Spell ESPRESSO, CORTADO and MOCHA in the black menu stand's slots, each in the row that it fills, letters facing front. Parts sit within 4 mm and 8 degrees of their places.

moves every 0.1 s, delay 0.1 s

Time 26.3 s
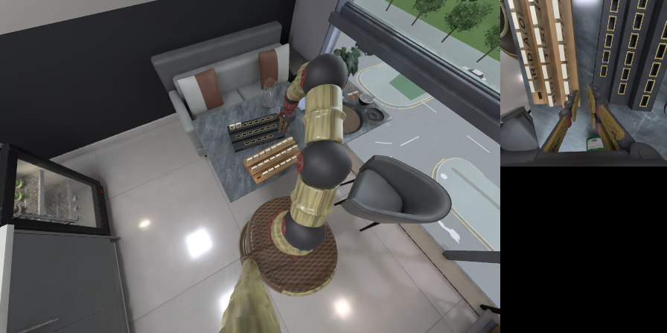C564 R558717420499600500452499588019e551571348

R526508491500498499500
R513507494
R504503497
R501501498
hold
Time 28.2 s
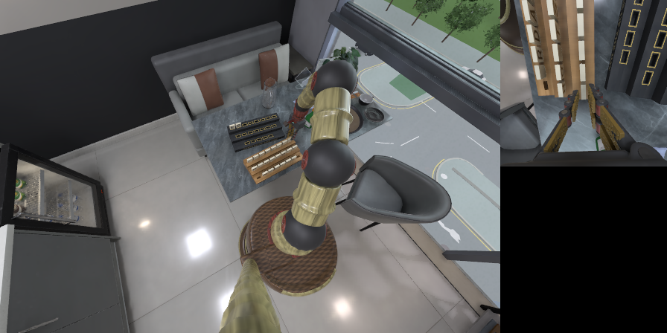C564 R567727417500600500450500587019e556578352

R500515499
R499508498
R499502499
hold
hold
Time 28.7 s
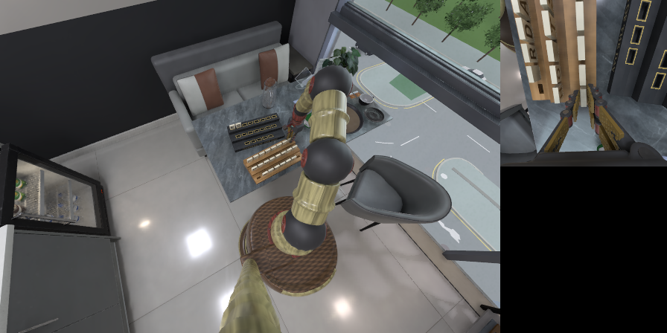C564 R567732417500600500450500587012e556581353

hold
hold
R500498498500500499497
hold
hold
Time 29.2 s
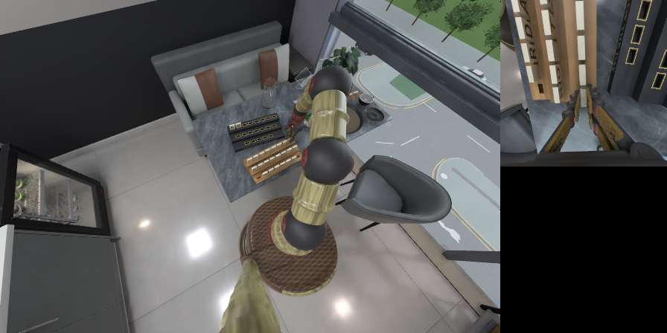C564 R567732417500600500450500587011e556581353

R499496499
R499492499
R499483499
R498474500500497500500
R490465504500485500500
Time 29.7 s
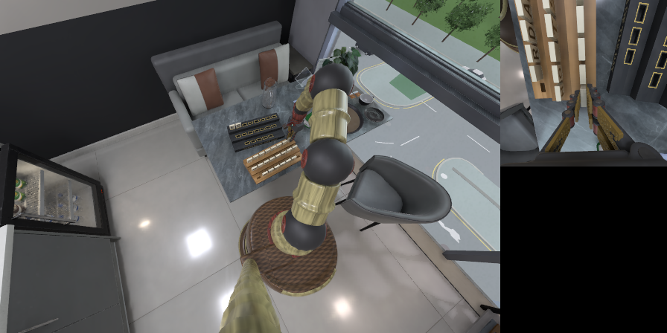C564 R567727417500600500449500586011e555577351

R479462507500472501500
R464463513500458500500
R453468516500449500500
R446476520500444500500
R445485520500443500500
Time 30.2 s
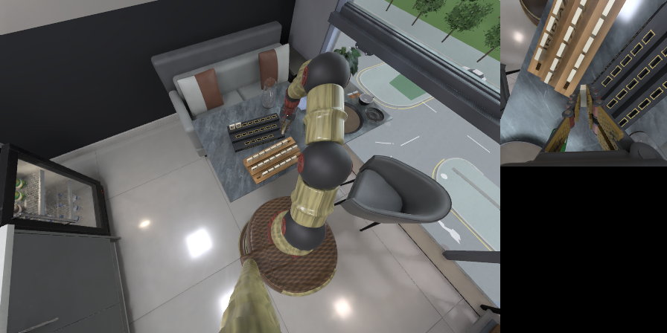C564 R548710425501600500404501529011e544569348

R445494520499443500500
R445497520499443501500
R444498520500443501500
R444498520501443501500
R445499519500442501500
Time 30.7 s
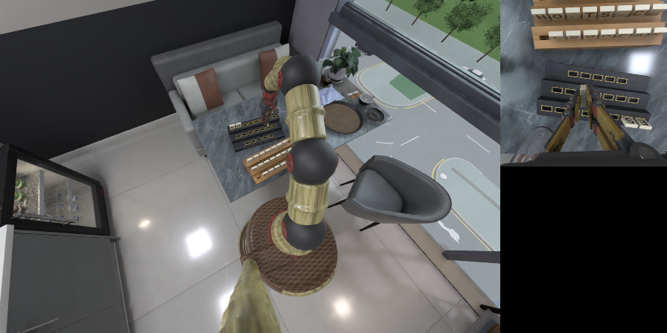C564 R520709435501600500426501433011e529575353

R445501520500442501500
R446504520500443501500
R450507518501445501500
R461509514501452501500
R473510509501463501500
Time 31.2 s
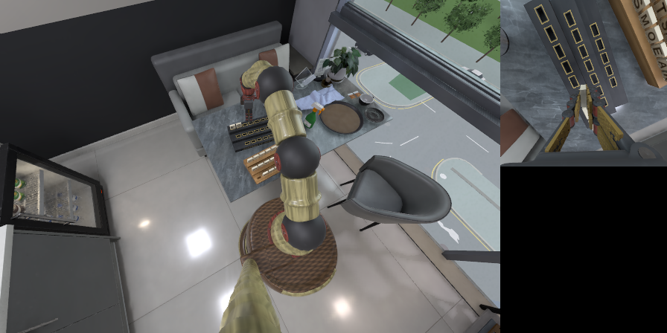C564 R494712445501600500514500401011e516587358

R487509504500478501500
R496507501500491501500
R501503500501498501500
R501501499
hold
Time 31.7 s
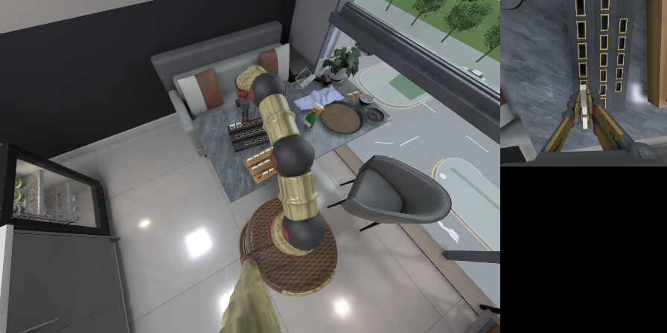C564 R490716446500600500534500406011e514591360

hold
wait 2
R502498499
R503498499
hold
R502499500
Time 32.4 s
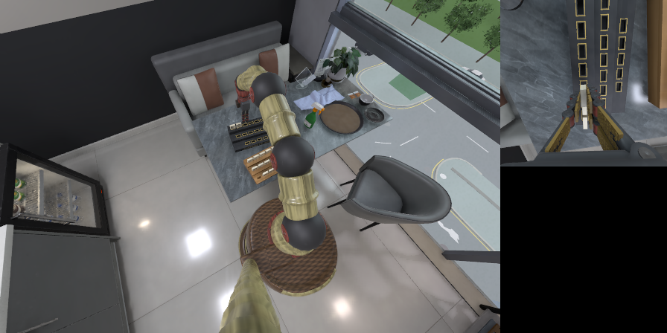C564 R491716446500600501534500406011e514591360

hold
hold
R501503498
R501509498
R502513498
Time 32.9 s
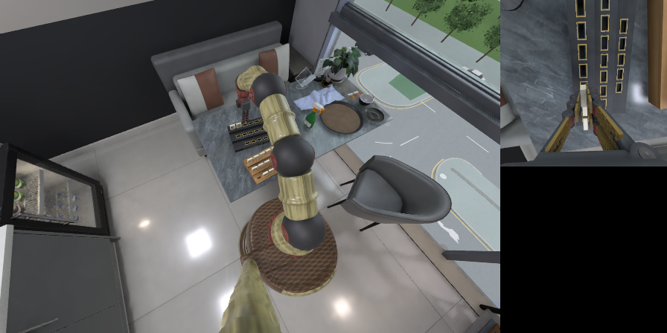C564 R491718446500600501534500406011e514592360

R501511499
R501509499
R501507498
R501506499
R501504499
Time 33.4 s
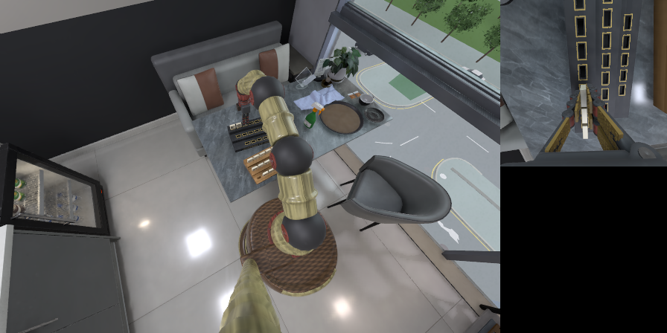C564 R491724446500600500534500406011e514596362

R501502499
hold
hold
R501499499500500500508
hold
hold
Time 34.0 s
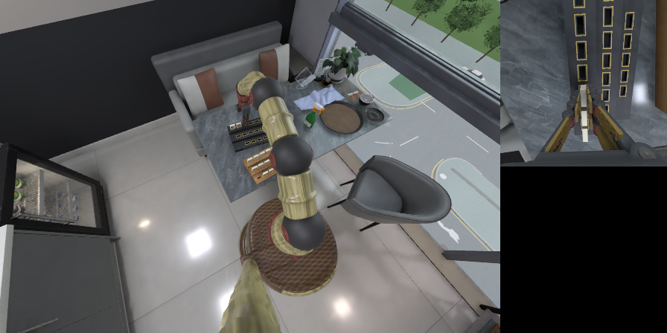C564 R491725447500600501534500406012e514596362

hold
hold
hold
hold
hold
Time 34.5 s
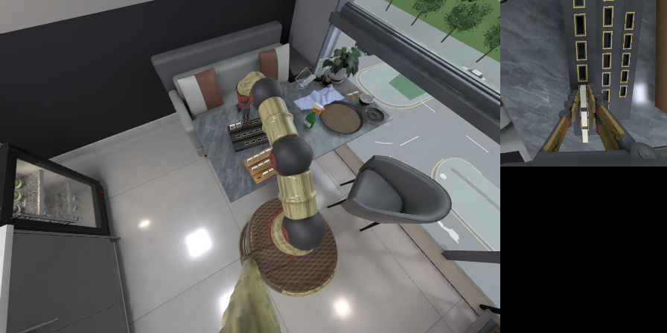C564 R491725446500600500534500406019e514596362

hold
hold
R501496499
R501492499
R501484499
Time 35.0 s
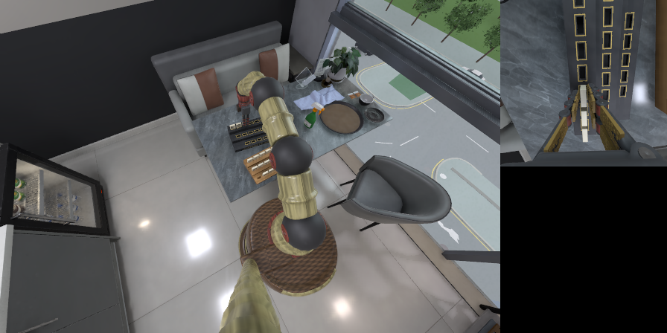C564 R491724446500600501534500406019e514596362

R503477498
R508470492
R516469485500499500500
R527473475500498500500
R536481467499497500500
